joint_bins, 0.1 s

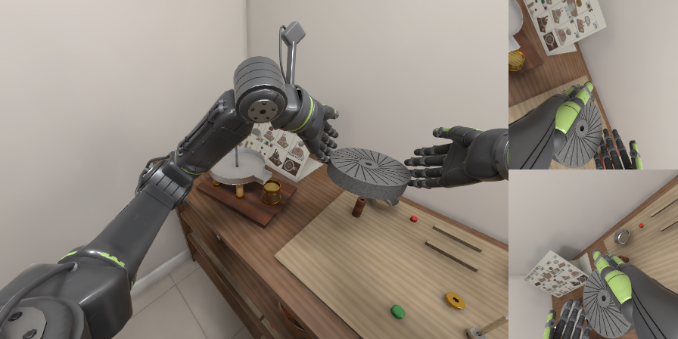R joints 66 18 -24 118 52 -100 140, 500 -25 358, 32 93 -17, 69 -35 -63, 28, tips 56 104 74, 27 144 96, 4 150 106, -17 145 97, -40 122 86. L joints 75 30 -37 118 60 -87 149, 500 23 360, 32 -93 -17, -69 -35 63, 30, tips 55 -104 74, 26 -144 97, 4 -154 102, -18 -145 97, -40 -123 85. Torso joints 359. Base. Head 28 36. Camera 103 41 524, 72 38 -58, 47 -89 0

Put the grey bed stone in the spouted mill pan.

128 128 128 128 128 128 128 75 128 128 128 128 128 128 128 128 128 128 128 128 128 128 128 128 128 128 128 128 128 128 78 128 128 128 128 128 128 128 128 128 128 128 128 128 128 128 128 130 131 131 128 128
